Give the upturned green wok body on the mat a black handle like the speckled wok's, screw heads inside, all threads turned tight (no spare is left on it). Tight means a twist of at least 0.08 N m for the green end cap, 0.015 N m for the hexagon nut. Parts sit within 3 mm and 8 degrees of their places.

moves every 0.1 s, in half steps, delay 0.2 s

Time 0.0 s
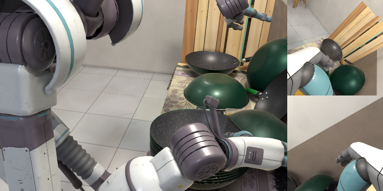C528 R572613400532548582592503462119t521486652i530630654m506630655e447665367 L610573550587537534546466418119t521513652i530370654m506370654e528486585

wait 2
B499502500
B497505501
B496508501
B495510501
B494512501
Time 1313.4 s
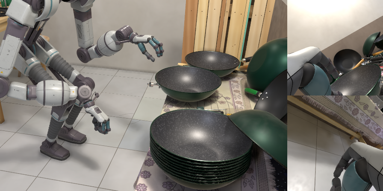C528 R444753616498599490576495436000t524546633i527569636m509556578e317674605 L521649662556574462439567541035t521470653i530415655m506414655e408686765

hold
hold
Lt500501500i499498500m499500500
Lt500509502i498488502m500508496
Lt500524502i495473502m501523476
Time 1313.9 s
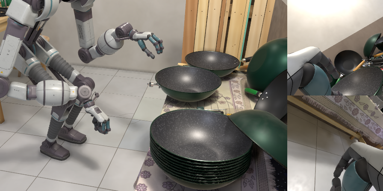C528 R444753616498599490576495436000t524546633i527569636m509556578e317674605 L521648662556574462439567542035t521470653i530414655m506414655e408686765

Lt501535500i494467500m502528456
Lt501534497i494471497m502521448
Lt501523497i496481496m501510466
Lm501501484
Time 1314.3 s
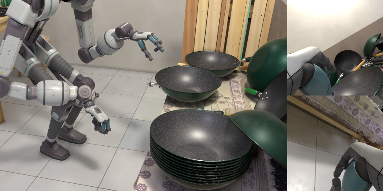C528 R444753616498599490576495436000t524546633i527569636m509556578e317674605 L521648662556574462439567541075t521506654i523377655m508445604e408686765

Lt500505499m500501493
Lm500500496
R504498499496494503500 L504498499499504504500t500492501i500503501
R512494500487482507500 L507496496495510513500t500488502i500507502
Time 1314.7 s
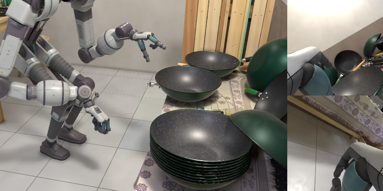C528 R444753616498599490576495436000t524546633i527569636m509556578e317674605 L521648662556574462439567541085t522514652i522371653m508446594e408686765

R520490498481474508500 L511496494490514520500t500488501i500510501
R522490496479470508500 L513498493488516523500t500491500i500511501
R522490496478470511500 L513496493489518525500t499491500i499510500
R522490496478472511500e532498465 L513496493491518524500t499490500i499510500
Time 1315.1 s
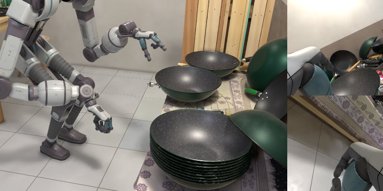C528 R448751615495597477587492451000t524546633i527569636m509556578e322674601 L522648660542578453434562543066t522501653i522382655m508446593e420684770

R522488496478472511500 L513496493493516524500t500490499i500510500
R521488494478472511500 L513498491495516525500t501490494i500510495
R521486494478472511500 L513496491495516525500t502489488i501510490
R521486494477472509500 L515496491497516525500t502490484i502510485
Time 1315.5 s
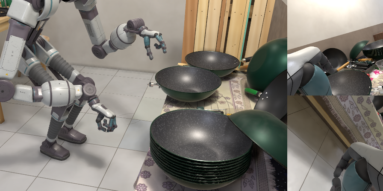C528 R453748613494591459596493472000t524546633i527569636m509556578e329674594 L524647658521581445429552548047t522488652i522395654m508446593e435679776

R523486493477472509500 L515496491499516527500i503509485e564480504
R523486493478472511500 L514498489499516527500t501494491i502509490e563482498
R523484493476474511500 L514498489501514526500t501493495i502510495e562480496
R523482493475474509500 L516498489503514526500t500490497i501510499e563478489
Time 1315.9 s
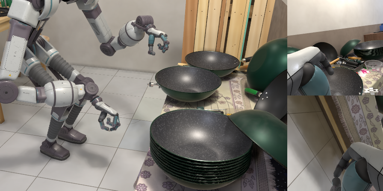C528 R458745611498582443600498494000t524546633i527569636m509556578e335673588 L526646656498582442427538556030t524477636i524408636m508446593e448675777

R521482494475474509500 L516498489505514525500t500491499i501510500
R521482494476474511500 L514500487507512527500i501510500
R523482493473476509500 L514500487509512527500t500495500i500505500
R525480493473476509500e532494477 L514500487511510526500t500494500i500505500
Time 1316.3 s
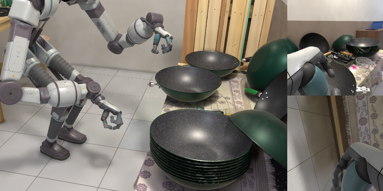C528 R463741609505570429599506513000t524546633i527569636m509556578e341672584 L528646653477581447427521565013t524467633i526421635m508446593e462670775

R525480493473476509500e534492477 L514500487513508526500t500493500i500502500
R523480493473478509500e531492480 L515500485513508526500t500503499i500503499m500500499
R521480494471478510500 L515502485515508524500t500503500i500501500
R523478493471476510500 L513502485517506523500t500501500
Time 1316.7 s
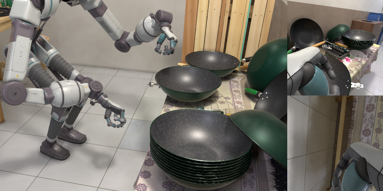C528 R469735606515552416594519529000t524546633i527569636m509556578e347671579 L530646650455579458430498572007t524463633i527425635m508446593e474664769

R525478495472478512500 L511502485519504523500t500497500
R525476495471478510500 L513502485520502520500t500495500m500500501
R526476497471478510500 L513504485522502520500t500499499i500501499
R524476497471480510500 L513506485522500520500t500497499i500503499m500500499
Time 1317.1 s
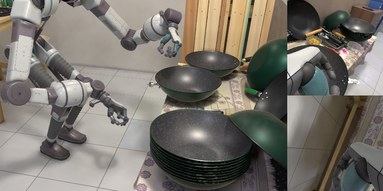C528 R475729605527535410585534539000t524546633i527569636m509556578e353670576 L532647648441575471434476572005t524461633i527425636m508446593e485658761

R524474497471480510500 L511506485522498520500t500498500i500500499m500499500
R524474497469480508500e529490482 L511506485522498518500t500499500i500501500
R524474499469480508500e531490482 L511506485524496516500t500499501i500498501m500500501
R525474501469480510500e530492486 L511508485525496515500i500499501e543460479
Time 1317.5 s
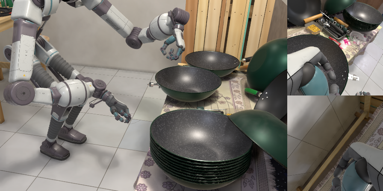C528 R480723604538519409577548542000t524546633i527569636m509556578e359668572 L534648645431570481439458567003t524459633i527426635m508445593e493652753

R525474501469482510500e526492487 L511508485525494515500e547448493
R525472501467482509500e526490487 L512508487525492513500e544446497
R523474502467482509500e526490487 L510510488525492513500e540450494
R523474502467482509500i501495497 L510510488523490514500e539450490
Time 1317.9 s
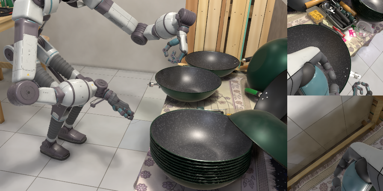C528 R486717605550501413567563539000t524546633i527569636m509556578e365666569 L536649642424564491442439554003t524459634i527425636m508446593e503643750

R523474504467484509500 L510510488525488511500e535452489
R524472505467484509500 L510510488525488511500e532452487
R522472508467484507500 L510512488524488509500e530452486
R522474506467484507500 L510512490524486509500e527454484
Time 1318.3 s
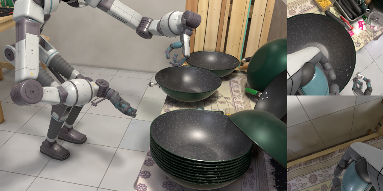C528 R492709606562482424557577528000t524546633i527569635m509556578e371664566 L538652640417556496446423534003t524459634i527425636m508446593e511632747

R522474506467484509500 L508510488524484509500e525456483
R520474508467486509500 L508512488524484507500e525456481
R520474510467486507500 L510512490524486507500e523458481
R520476510467486507500 L510512490522484508500e521460482
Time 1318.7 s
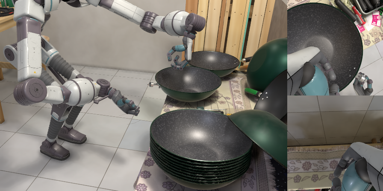C528 R497704608571470436550585516000t524546633i527569635m509556578e376661564 L539654638415552497448416515003t524459634i527425636m508446593e516622743

R520474510465486507500 L508512490522482506500e519460482
R521474512465488507500 L508512490523480504500e516460480
R519476513464488505500 L508512490524480505500e514462479
R517478513464488505500 L508512490522480506500e514464477
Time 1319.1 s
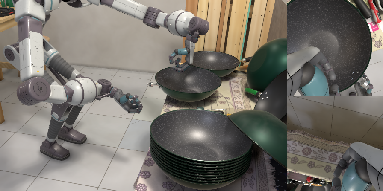C528 R502698611579460453544590498000t524546633i527569635m509556578e381659562 L541656635413548494452412494003t524459634i527425636m508446593e520613738

R517478513465488507500 L508512490519480504500e512464479
R517476515465488507500 L509512492519480504500e511466482
R517478515464490505500 L507514493519478504500e508474480
R517480515464490505500 L502518491521478504500e504484481
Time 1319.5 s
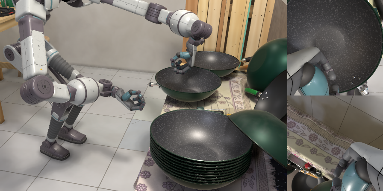C528 R506692615584454472541589477000t524546633i527569635m509556578e385656560 L543659633412545488459413473003t524459634i527425636m508446593e523606733

R517480515464490505500 L492524491517482503500e505484485
R514482518464490505500 L480536490510488500500e501496494
R514482518464490503500 L465548489e496516499
R514484518464490503500 L453562487e490532502
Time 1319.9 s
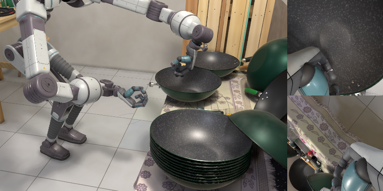C528 R509688620588453491539581457000t524546633i527569635m509556578e390653558 L541664631413546482465416457003t524459634i527425636m508446593e524603730

R513486512470492504500 L457554490500500500500e491530504
R505492507 L477526496
R500496502496500501500
L502498500
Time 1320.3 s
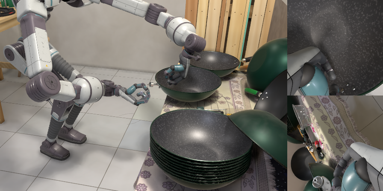C528 R512685623589455505540572444000t524546633i527569635m509556578e393651557 L533675629413546482465417457003t524459634i527425636m508446593e522608731

hold
R504498499498498500500 L498502498
R508492500491494504500 L489504498
R513486502487492507500 L483504497
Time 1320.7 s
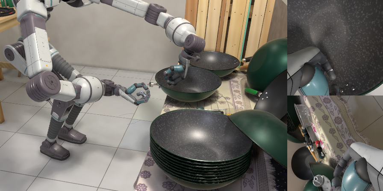C528 R512685623589456507540571443000t524546633i527569635m509556578e393651556 L533675629413546481465417457003t524459634i527425636m508446593e522609731

R513484502485492507500 L479506496500502500500
R513482502485492507500 L481506496
R515484503487492505500 L481508498502502500500
R517486503491494504500 L481506498
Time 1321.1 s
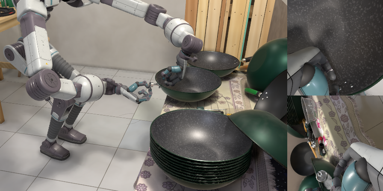C528 R515682624591461516540568438000t524546633i527569635m509556578e394646553 L529676628413546482465417457003t524459634i527425636m508446593e522610731

R517490503 L481506496500502498500
R515492503 L485504497
hold
hold
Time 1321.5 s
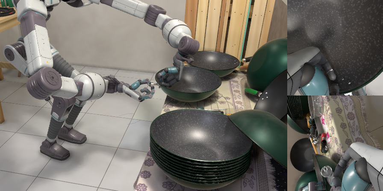C528 R518680625591464520540566436000t524546633i527569635m509556578e397645552 L525677628413547483463417457003t524459634i527425636m508446593e521611732

R500500500 L500500500
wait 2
R504498501 L498502498
R507496503 L493504497
R507496503 L493504497
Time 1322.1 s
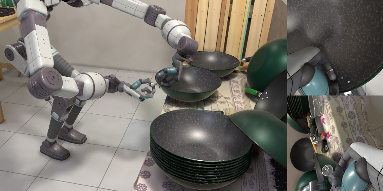C528 R519680625591464520540566436000t524546633i527569635m509556578e397645552 L525677628413547483463417457003t524459634i527425636m508446593e521611732

R504498501 L496502499
hold
R502500500
hold
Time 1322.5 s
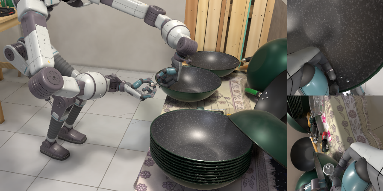C528 R520679625591464520540566436000t524546633i527569635m509556578e398645553 L524678627413547483463417457003t524459634i527425636m508446593e521612732

hold
hold
R500498500
R502498502
hold
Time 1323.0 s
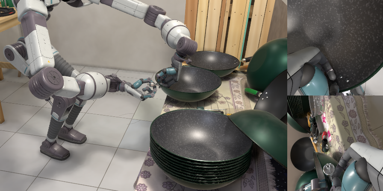C528 R520679625591464520540566436000t524546633i527569635m509556578e398645553 L524678627413547483463417457003t524459634i527425636m508446593e521612732

R504500501
R504498499
Rt500504499
hold
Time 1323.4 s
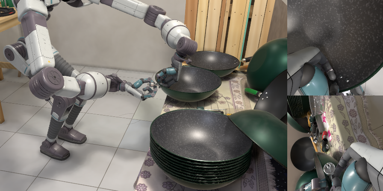C528 R521678625591464520540566436000t524546633i527569635m509556578e399645553 L524678627413547483463417457003t524459634i527425636m508446593e521612732

R500500502
hold
R500500500t501506497i501495498
hold
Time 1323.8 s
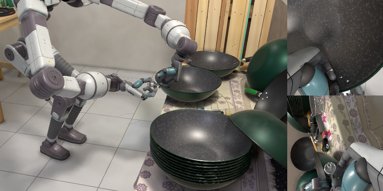C528 R521678626591464520540566436000t524545634i528568635m509556578e399645553 L524678627413547483463417457003t524459634i527425636m508446593e521612732

hold
R502500500
hold
R502500500
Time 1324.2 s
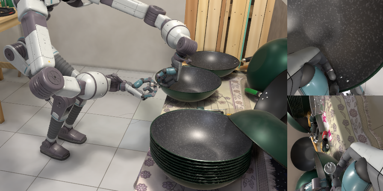C528 R521678625591464520540566436000t524545634i528568635m509556578e399645553 L524678627413547483463417457003t524459634i527425636m508446593e521612732

R502500500
hold
hold
hold
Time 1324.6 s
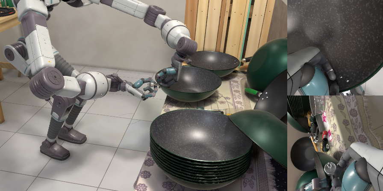C528 R521678625591464520540566436000t524545634i528568635m509556578e399645553 L524678627413547483463417457003t524459634i527425636m508446593e521612732

R502500502
hold
R502498502
hold
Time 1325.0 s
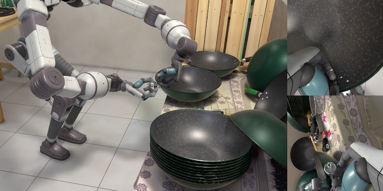C528 R522678626591464520540566436000t524546634i528568635m509556578e399645553 L524678627413547483463417457003t524459634i527425636m508446593e521612732

hold
hold
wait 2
R500500500i500496498 L500500502
hold
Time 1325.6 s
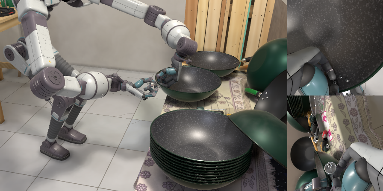C528 R522678626591464520540566436000t524546634i528568635m509556578e399645553 L524678627413547483463417457003t524459634i527425636m508446593e521612732

R500502500
hold
hold
hold
